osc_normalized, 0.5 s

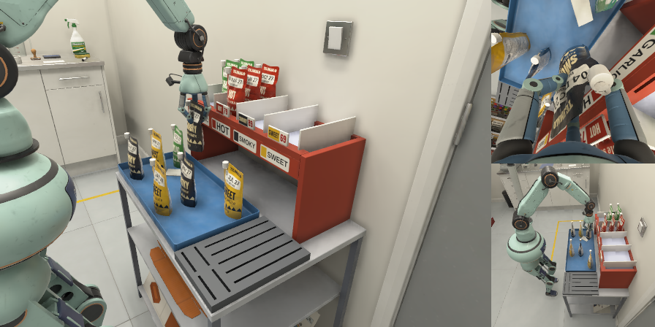R 495 127 250, 1 0 -100, 100 4 1, 17, tips 0 -16 147, 14 9 146, -14 9 146. Base. Camera 57 -773 571, 52 73 -44, 82 -58 2

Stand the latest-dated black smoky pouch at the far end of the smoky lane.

[-0.056, -0.419, 0.580, 0.001, -0.047, -0.012, 0.97, 0.000, 0.000, 0.000, 0.000, 0.000, 0.000, 0.000, 0.000, 0.000, 0.000, 0.000, 0.000]
